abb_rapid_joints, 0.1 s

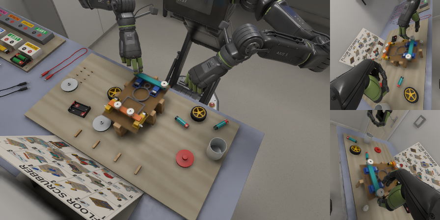R joints 68 41 -62 123 62 -78 33, 430 -65 983, 0 0 -100, 74 67 0, 43, tips 14 18 125, 24 76 125, 6 76 125, -10 41 62, -22 40 56. L joints 78 62 -61 114 89 -73 7, 455 202 1045, -1 0 -100, -71 71 1, 0, tips 17 -40 105, 20 -51 107, 7 -44 68, -10 -41 60, -22 -40 55. Torso joints 411. Base. Camera 912 334 1639, -47 -26 -85, -51 86 2
T_ROB_R: MoveAbsJ [68.2,40.6,-62.3,122.6,62.3,-78.5,33.3], vmax, fine, tool0;
T_ROB_R: g_MoveTo 43.3;
T_ROB_R: Set_thumb [14.1,17.6,124.5];
T_ROB_R: Set_index [23.9,75.8,125.2];
T_ROB_R: Set_middle [5.7,76.1,125.5];
T_ROB_R: Set_ring [-9.9,40.5,62.1];
T_ROB_R: Set_little [-22.0,39.6,55.6];
T_ROB_L: MoveAbsJ [78.3,61.7,-61.1,114.5,88.6,-72.7,6.7], vmax, fine, tool0;
T_ROB_L: g_MoveTo 0.0;
T_ROB_L: Set_thumb [16.5,-39.9,105.4];
T_ROB_L: Set_index [20.2,-51.3,107.0];
T_ROB_L: Set_middle [6.8,-44.3,67.8];
T_ROB_L: Set_ring [-9.9,-41.5,60.0];
T_ROB_L: Set_little [-21.6,-40.1,54.7];
Set_torso [410.8];
Set_base [0.0,0.0,0.0];

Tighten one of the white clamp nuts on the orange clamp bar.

T_ROB_R: MoveAbsJ [68.4,40.5,-62.2,122.5,62.7,-78.7,33.2], vmax, fine, tool0;
T_ROB_R: g_MoveTo 42.5;
T_ROB_R: Set_thumb [14.4,17.7,124.6];
T_ROB_R: Set_index [23.9,75.3,125.3];
T_ROB_R: Set_middle [5.8,75.7,125.5];
T_ROB_R: Set_ring [-9.9,40.4,65.0];
T_ROB_R: Set_little [-21.0,38.4,57.6];
T_ROB_L: Set_thumb [17.9,-41.0,104.7];
T_ROB_L: Set_index [19.5,-49.6,106.5];
T_ROB_L: Set_middle [6.8,-44.3,67.9];
T_ROB_L: Set_ring [-10.2,-41.6,59.7];
T_ROB_L: Set_little [-20.7,-40.2,54.2];
Set_base [-0.2,0.0,0.0];
